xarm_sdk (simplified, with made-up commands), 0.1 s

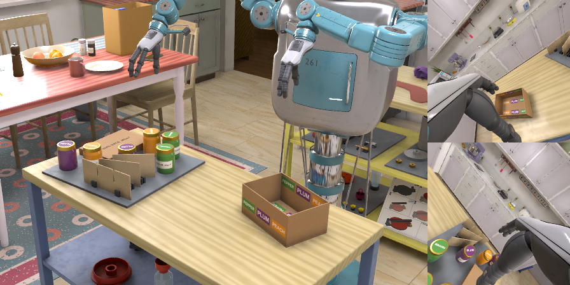R 364 -528 326, 16 -7 -98, 98 -5 17, 96, tips 15 -12 123, 21 106 124, 4 106 125. L 345 -34 347, 0 0 -100, -100 0 0, 96, tips 15 12 123, 21 -106 124, 4 -106 125. Base. Camera 1831 510 854, -81 -43 -40, -47 88 1
right.set_servo_cartesian([364.1, -527.7, 325.9, 170.3, 3.6, 86.5])
right.set_gripper_position(850)
right.move_thumb(15.0, -12.0, 123.1)
right.move_index(21.2, 105.6, 124.3)
right.move_middle(4.0, 106.3, 125.3)
left.set_servo_cartesian([344.9, -34.4, 347.3, 180.0, 0.0, -90.0])
left.set_gripper_position(850)
left.move_thumb(15.2, 12.0, 123.1)
left.move_index(21.2, -105.7, 124.2)
left.move_middle(4.1, -106.2, 125.3)
base.move(0.0, 0.0, 0.0)

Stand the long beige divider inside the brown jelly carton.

right.set_servo_cartesian([394.9, -576.8, 331.4, 163.6, 6.3, 81.4])
left.set_servo_cartesian([344.9, -34.4, 347.1, 180.0, 0.0, -90.0])
base.move(0.2, 0.1, 0.0)
